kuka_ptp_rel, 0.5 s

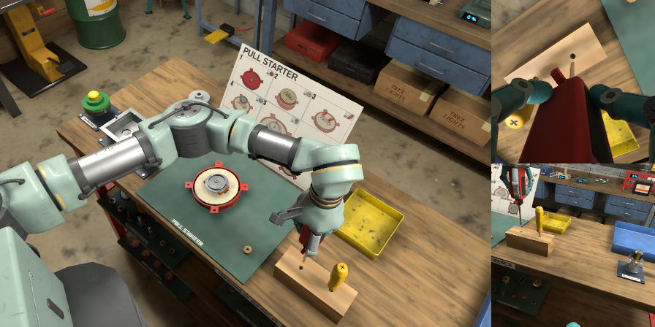R joints -23 36 67 126 -89 88 -131, 315 -411 311, 79 60 -12, 52 -76 -38, 142, tips 0 -82 147, 71 41 147, -71 41 147. L joints 90 11 -79 72 -137 125 128, 567 33 233, 0 0 -100, -36 93 0, 39, tips 0 23 145, 25 -14 146, -27 -14 146. Torso joints 451. Base. Camera 251 -227 950, 31 54 -78, 88 -47 3

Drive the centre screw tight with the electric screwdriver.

R: PTP_REL {A1 0.05, A2 0.13, A3 0.12, A4 0.09, A5 0.03, A6 0.00, A7 0.26}
L: PTP_REL {A1 -1.17, A2 12.97, A3 1.48, A4 12.27, A5 -0.13, A6 2.17, A7 -2.07}
L: GRIP(23.9)
L: SET_index({index_x -0.1, index_y -1.3, index_z 0.0})
L: SET_middle({middle_x -0.1, middle_y -1.2, middle_z 0.2})
SET_torso({t1 -1.2})
